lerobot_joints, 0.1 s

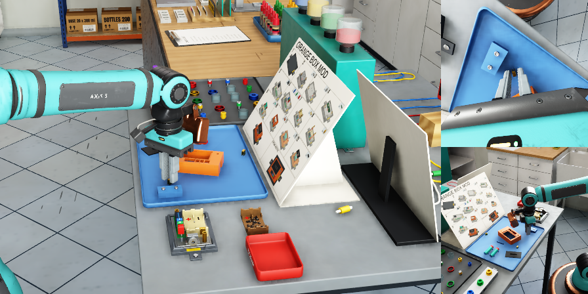R joints -34 -18 120 0 78 -13, 401 228 26, 0 0 -100, -74 68 0, 15. Camera 354 -1066 756, 11 89 -45, 99 -12 1
{"j1.pos": -33.9, "j2.pos": -17.6, "j3.pos": 119.6, "j4.pos": 0.0, "j5.pos": 78.2, "j6.pos": -13.4, "grip.pos": 14}

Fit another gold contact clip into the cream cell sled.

{"j1.pos": -33.8, "j2.pos": -17.6, "j3.pos": 119.9, "j4.pos": 0.0, "j5.pos": 77.8, "j6.pos": -13.5, "grip.pos": 14}
